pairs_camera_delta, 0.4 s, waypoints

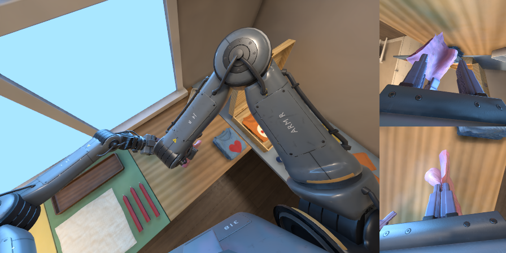R 2 111 653, 20 12 97, 82 53 -23, 3. L -134 117 690, 77 26 58, 1 -92 40, 55. Base. Head -25 67. Camera 846, 0 -40 -92

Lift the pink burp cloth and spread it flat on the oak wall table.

R: position x=+1 y=+2 z=-1 rotation rx=+0.1 ry=-6.6 rz=-15.2 grip=-3 | L: position x=-4 y=-1 z=-2 rotation rx=+0.0 ry=+1.4 rz=+0.9 grip=-4 | base forward=+0 left=+0 turn_left=+0.0
